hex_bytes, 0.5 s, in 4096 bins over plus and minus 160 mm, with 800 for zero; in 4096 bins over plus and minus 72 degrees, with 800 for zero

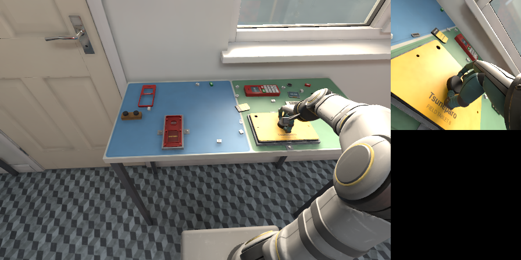R 317 506 478, 2 100 -1, -3 1 100, 21, tips 14 16 91, 14 61 91, 5 37 52. Base. Head -3 48. Camera 1326, 0 74 67, 100 0 0

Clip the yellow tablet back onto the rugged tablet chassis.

8077E687C800800800ED2800800800800800800800800800800800800800800
